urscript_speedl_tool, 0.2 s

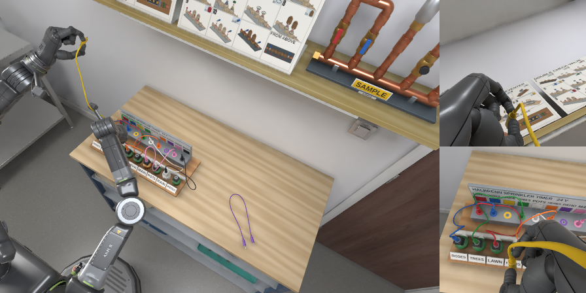R -381 946 646, -55 84 5, 62 36 70, 8, tips 17 30 106, 18 63 108, 6 44 74, -10 40 66, -21 39 60. L -359 512 707, 81 17 57, -14 99 -10, 1, tips 17 -34 106, 19 -56 108, 6 -45 63, -10 -42 56, -22 -42 51. Base. Camera 2035, 9 83 56, 99 -10 0

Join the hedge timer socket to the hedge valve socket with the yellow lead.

speedl(in_tool([0.000, -0.006, 0.004, 0.02, 0.04, 0.00]), a=5) # right
rq_move(243) # right
set_thumb([0.000, 0.000, 0.000]) # right
set_index([-0.001, -0.017, 0.001]) # right
set_middle([0.000, 0.000, 0.000]) # right
set_ring([0.000, 0.000, 0.000]) # right
set_little([0.000, 0.000, 0.000]) # right
speedl(in_tool([0.000, 0.000, 0.000, 0.00, 0.00, 0.00]), a=5) # left
rq_move(255) # left
set_thumb([0.000, 0.000, 0.000]) # left
set_index([0.000, 0.000, 0.000]) # left
set_middle([0.000, 0.000, 0.000]) # left
set_ring([0.000, 0.000, 0.000]) # left
set_little([0.000, 0.000, 0.000]) # left
set_base([0.000, 0.000, 0.00])
